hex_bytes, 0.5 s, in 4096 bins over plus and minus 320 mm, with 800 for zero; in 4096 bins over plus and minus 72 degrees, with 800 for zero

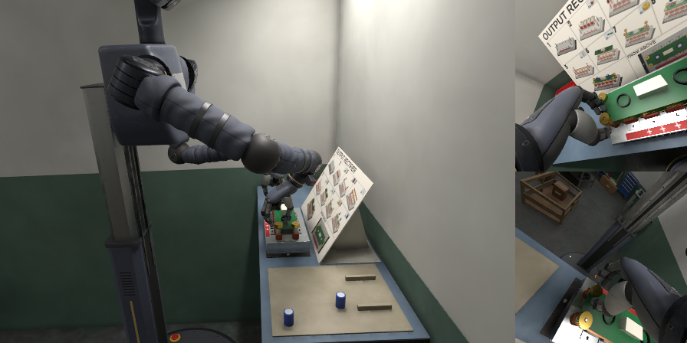R 48 515 1005, 0 100 0, -100 0 -5, 30, tips 14 24 124, 24 69 126, 6 69 125, -10 40 66, -21 39 59. L 44 514 1220, 0 100 0, -97 0 -23, 30, tips 15 -24 124, 24 -69 125, 7 -69 126, -10 -41 66, -21 -39 59. Base. Camera 1475, -1 32 95, 100 4 0

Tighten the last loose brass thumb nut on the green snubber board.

7FE8008118007FD7BBCB98068218008007D98008007DE7FC8008008008008008007FE7FE8158007FF7B6CBF7FF7E28008018228018008277FA800800800800800800800800800
